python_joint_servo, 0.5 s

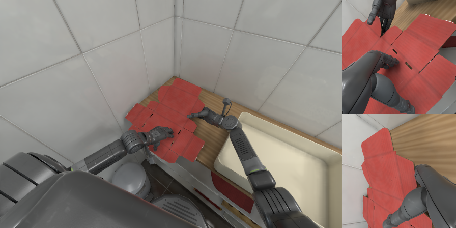R joints 35 4 -36 63 72 -41 47, 543 109 894, -17 96 -20, 90 7 -44, 96, tips 15 -12 123, 21 106 124, 4 106 125, -13 107 122, -28 104 102. L joints -11 38 -20 121 22 -45 6, 359 192 812, 21 -5 -98, -86 48 -21, 96, tips 15 11 123, 21 -104 125, 4 -106 125, -13 -107 122, -28 -104 102. Torso joints 361. Base. Head 22 50. Camera 63 30 1449, 59 24 -77, 38 -93 0
right.servo_j([0.609, 0.071, -0.635, 1.103, 1.265, -0.723, 0.822])
right.gripper.move(0.096)
right.move_thumb(0.015, -0.012, 0.123)
right.move_index(0.021, 0.106, 0.124)
right.move_middle(0.004, 0.106, 0.125)
right.move_ring(-0.013, 0.107, 0.122)
right.move_little(-0.028, 0.104, 0.102)
left.servo_j([-0.197, 0.660, -0.341, 2.108, 0.387, -0.787, 0.103])
left.gripper.move(0.096)
left.move_thumb(0.015, 0.011, 0.123)
left.move_index(0.021, -0.104, 0.125)
left.move_middle(0.004, -0.106, 0.125)
left.move_ring(-0.013, -0.107, 0.122)
left.move_little(-0.028, -0.104, 0.102)
torso.move(0.361)
base.move(0.000, 0.000, 0.000)
head.move(0.385, 0.874)

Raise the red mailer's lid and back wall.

right.servo_j([0.465, 0.182, -0.759, 1.612, 0.777, -0.694, 1.187])
right.move_middle(0.004, 0.105, 0.126)
left.servo_j([0.041, 0.645, -0.437, 2.046, 0.528, -1.177, 0.127])
left.move_thumb(0.015, 0.013, 0.123)
left.move_index(0.021, -0.105, 0.124)
head.move(0.387, 0.874)
